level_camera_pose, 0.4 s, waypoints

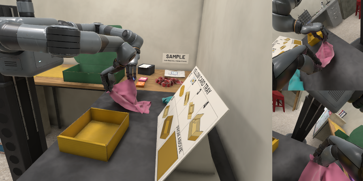R -143 335 905, -1 100 0, -88 -1 48, 0, tips 16 36 124, 24 50 124, 6 52 125, -13 47 121. L -34 308 1042, 0 100 0, 16 0 99, 0, tips 16 -38 125, 24 -53 126, 6 -52 125, -13 -47 121. Base. Camera 444, 0 35 93, 100 -1 0
R464584476499600500412499548000t500500500i500500500m500500500r500500500 L492577511500600500516500599000t500500500i500500500m500500500r500500500 B500500500

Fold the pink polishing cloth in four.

R464573482499600500422500562000t502521492i499490496m500494497 L497568513499600500516500599000t502483494i499511496m500504498
